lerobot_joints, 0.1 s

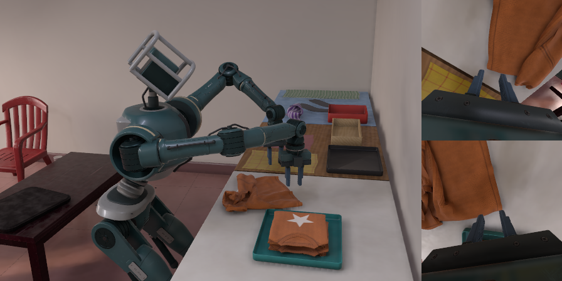R joints 97 -11 -101 47 -76 86 -56, 526 90 90, -1 0 -100, 92 39 -1, 34. L joints -42 130 29 109 113 -63 -30, 428 310 85, 0 0 -100, -92 -38 0, 34. Torso joints 267. Base. Camera 668 -1529 781, -26 92 -31, 97 26 -3
{"right_j1.pos": 97.2, "right_j2.pos": -11.1, "right_j3.pos": -101.1, "right_j4.pos": 47.3, "right_j5.pos": -76.2, "right_j6.pos": 86.1, "right_j7.pos": -55.8, "right_grip.pos": 31, "left_j1.pos": -42.2, "left_j2.pos": 129.7, "left_j3.pos": 28.7, "left_j4.pos": 109.2, "left_j5.pos": 112.7, "left_j6.pos": -62.7, "left_j7.pos": -29.9, "left_grip.pos": 31, "t1.pos": 267.2, "forward.pos": 0.0, "left.pos": 0.0, "turn_left.pos": 0.0}

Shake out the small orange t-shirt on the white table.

{"right_j1.pos": 94.8, "right_j2.pos": -14.7, "right_j3.pos": -101.8, "right_j4.pos": 38.7, "right_j5.pos": -77.1, "right_j6.pos": 85.7, "right_j7.pos": -62.4, "right_grip.pos": 31, "left_j1.pos": -44.9, "left_j2.pos": 131.4, "left_j3.pos": 29.2, "left_j4.pos": 107.2, "left_j5.pos": 112.8, "left_j6.pos": -60.8, "left_j7.pos": -28.3, "left_grip.pos": 31, "t1.pos": 267.3, "forward.pos": -0.1, "left.pos": 0.0, "turn_left.pos": 0.0}
